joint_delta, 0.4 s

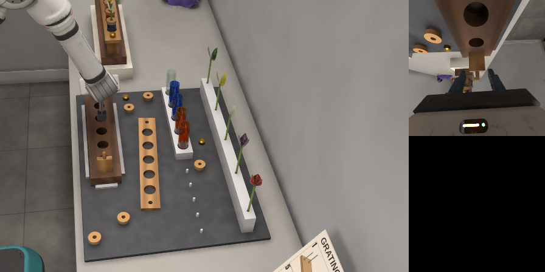R joints -11 40 118 82 52 26, 506 266 110, -2 79 -62, -100 -6 -3, 52. Torso joints 562. Base. Camera 481 -999 1154, 21 68 -70, 98 -20 9

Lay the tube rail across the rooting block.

R529476434286509547550
